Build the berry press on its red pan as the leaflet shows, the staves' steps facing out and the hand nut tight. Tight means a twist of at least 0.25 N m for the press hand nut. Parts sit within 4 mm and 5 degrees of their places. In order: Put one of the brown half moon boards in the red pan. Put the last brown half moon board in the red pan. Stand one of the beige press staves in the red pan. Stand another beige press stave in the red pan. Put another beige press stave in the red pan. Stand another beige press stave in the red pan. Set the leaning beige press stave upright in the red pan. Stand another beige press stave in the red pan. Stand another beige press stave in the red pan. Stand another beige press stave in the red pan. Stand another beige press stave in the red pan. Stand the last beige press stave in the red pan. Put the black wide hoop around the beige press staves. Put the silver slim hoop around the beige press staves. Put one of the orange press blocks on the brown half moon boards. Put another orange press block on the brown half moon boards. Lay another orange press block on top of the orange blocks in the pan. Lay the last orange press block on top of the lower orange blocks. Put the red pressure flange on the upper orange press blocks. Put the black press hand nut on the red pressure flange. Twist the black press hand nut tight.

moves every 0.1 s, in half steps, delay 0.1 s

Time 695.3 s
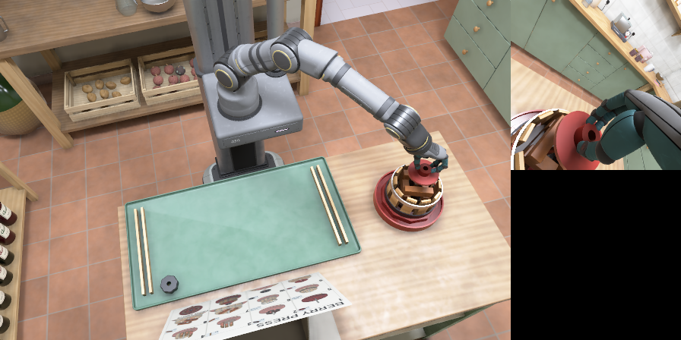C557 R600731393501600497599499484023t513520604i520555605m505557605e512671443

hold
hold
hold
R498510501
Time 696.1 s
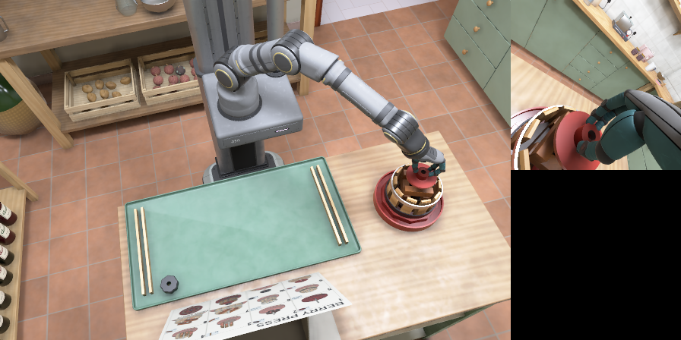C557 R600736393501600497599499484023t513520604i520555605m505557605e513672443

R497526499
hold
R498506501
hold
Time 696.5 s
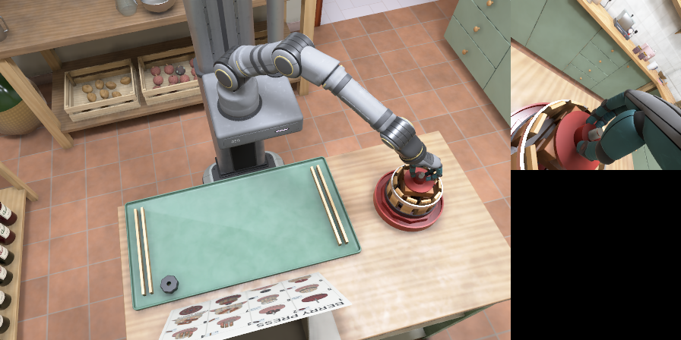C557 R600741393501600497599499484023t513520604i520555605m505557605e513674442

hold
R498500501t500509498i499497500m500494498
Rt500503500i500499500m500498500
Rt500499500i500501500m500501500
Rt500499500i500502500m500501500
Rt500498500i500502500m500502500
Rt500498500i500503500m500502500
Rt500495500i500507500m500506500
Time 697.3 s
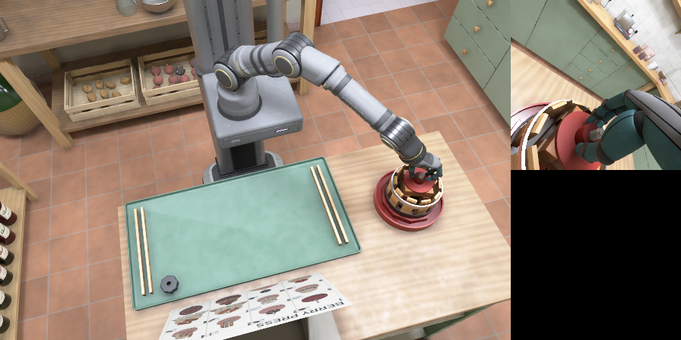C557 R600742393501600497599499484028t513518605i520557605m505559606e513674442

Rt500492500i500510500m500509500
Rt500494500
Ri500505500
hold
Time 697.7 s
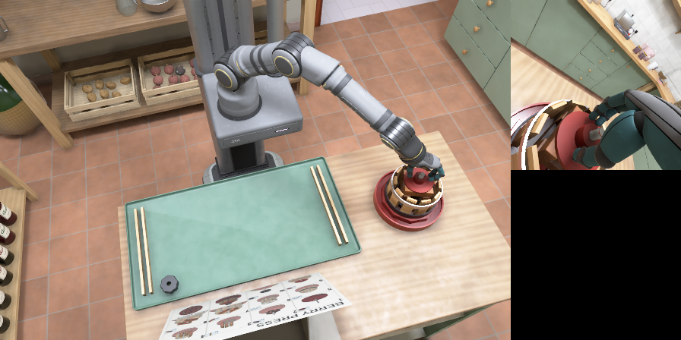C557 R600742393501600497599499484044t513511605i520567605m505568606e513674442

hold
R497496499
R497482499
R497462499
R497442499
